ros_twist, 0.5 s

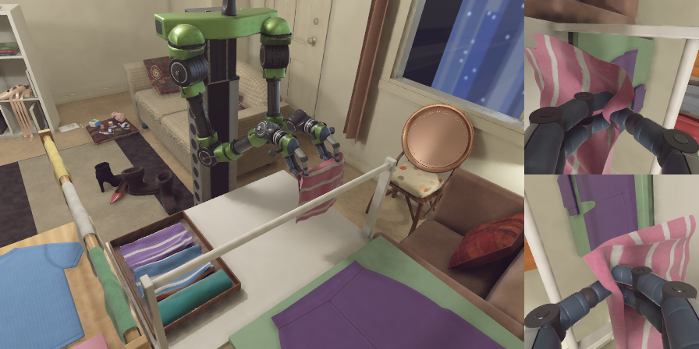R 658 -55 317, 84 0 -54, -54 6 -84, 0, tips 0 -6 143, 12 8 145, -12 10 145. L 658 103 319, 84 0 -54, 54 0 84, 0, tips 0 6 142, 12 -6 145, -12 -6 145. Base. Camera 1304 -770 1004, -63 50 -59, 60 80 5

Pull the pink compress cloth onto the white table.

right_twist: {linear: {x: 0.000, y: 0.000, z: 0.000}, angular: {x: 0.00, y: 0.00, z: 0.00}}
right_gripper: {position: 0.000}
right_thumb: {thumb_x: 0.000, thumb_y: 0.000, thumb_z: 0.000}
right_index: {index_x: 0.000, index_y: 0.000, index_z: 0.000}
right_middle: {middle_x: 0.000, middle_y: 0.000, middle_z: 0.000}
left_twist: {linear: {x: 0.000, y: -0.001, z: -0.002}, angular: {x: 0.00, y: 0.00, z: 0.00}}
left_gripper: {position: 0.000}
left_thumb: {thumb_x: 0.000, thumb_y: 0.000, thumb_z: 0.000}
left_index: {index_x: 0.000, index_y: 0.000, index_z: 0.000}
left_middle: {middle_x: 0.000, middle_y: 0.000, middle_z: 0.000}
cmd_vel: {linear: {x: 0.000, y: 0.000}, angular: {z: 0.000}}
